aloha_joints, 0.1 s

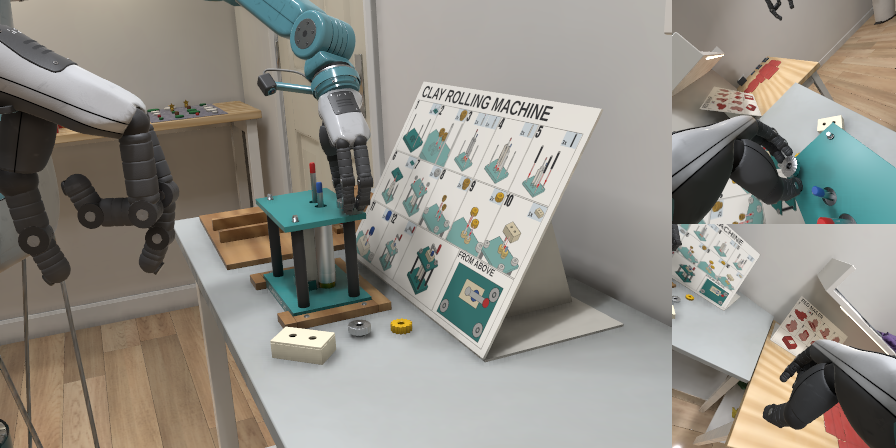R joints 37 67 -29 124 60 -73 30, 448 -302 262, 0 0 -100, 97 26 0, 24, tips 15 19 125, 15 74 125, 6 43 74. L joints 94 52 -115 94 109 -32 -33, 494 219 153, 0 1 -100, -49 87 1, 32, tips 15 -24 124, 24 -71 126, 7 -71 125. Torso joints 382. Base. Camera 668 -664 393, -20 93 -29, 98 19 -8
[1.639, 0.914, -2.007, 1.643, 1.894, -0.551, -0.579, 0.34, 0.015, -0.024, 0.124, 0.024, -0.071, 0.126, 0.007, -0.071, 0.125, 0.654, 1.174, -0.502, 2.170, 1.041, -1.278, 0.522, 0.26, 0.015, 0.019, 0.125, 0.015, 0.074, 0.125, 0.006, 0.043, 0.074, 0.382, 0.000, 0.000, 0.000]

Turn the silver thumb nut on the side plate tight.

[1.777, 0.893, -2.212, 1.741, 1.619, -0.387, -0.075, 0.35, 0.015, -0.022, 0.124, 0.024, -0.071, 0.126, 0.007, -0.071, 0.125, 0.651, 1.173, -0.503, 2.170, 1.037, -1.275, 0.522, 0.26, 0.015, 0.019, 0.125, 0.015, 0.074, 0.125, 0.006, 0.044, 0.074, 0.383, 0.000, 0.000, 0.000]
